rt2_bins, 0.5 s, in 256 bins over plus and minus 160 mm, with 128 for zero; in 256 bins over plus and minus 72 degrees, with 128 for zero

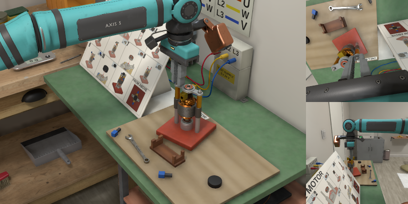R 678 10 182, 0 0 -100, -23 97 0, 15. Camera 175 -961 853, 33 76 -56, 92 -40 0

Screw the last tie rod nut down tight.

0 128 128 128 128 128 119 255
